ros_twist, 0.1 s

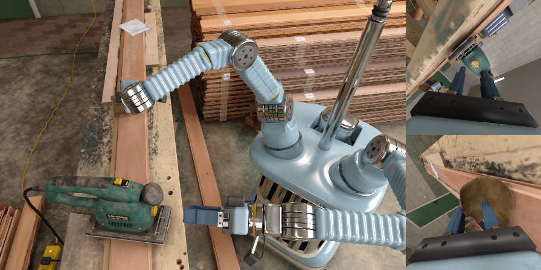R 433 -578 810, -39 -74 -55, 40 40 -83, 40. L 666 -122 845, 48 -87 -9, 60 25 76, 36. Camera 913 102 1438, -55 -42 -72, -60 80 -1

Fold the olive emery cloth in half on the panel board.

right_twist: {linear: {x: 0.032, y: 0.071, z: 0.056}, angular: {x: 0.00, y: 0.00, z: 0.00}}
right_gripper: {position: 0.040}
left_twist: {linear: {x: -0.003, y: -0.004, z: 0.002}, angular: {x: 0.00, y: 0.00, z: 0.00}}
left_gripper: {position: 0.036}
